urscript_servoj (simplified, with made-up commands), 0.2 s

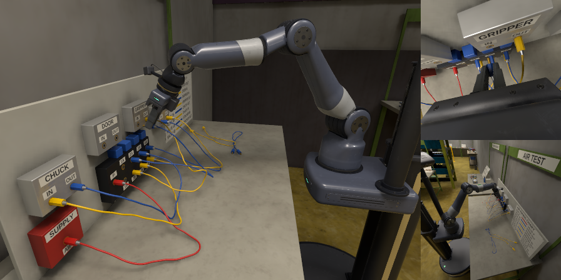R joints -26 47 47 -15 60 30, 691 253 222, 49 -1 -87, 0 -100 1, 13. Torso joints 505. Base. Camera 347 935 458, 20 -91 -37, -98 -22 0
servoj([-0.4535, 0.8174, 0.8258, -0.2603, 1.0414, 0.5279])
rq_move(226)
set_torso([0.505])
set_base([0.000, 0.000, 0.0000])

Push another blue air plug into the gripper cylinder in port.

servoj([-0.4359, 0.8315, 0.8014, -0.2498, 1.0475, 0.5056])
rq_move(255)
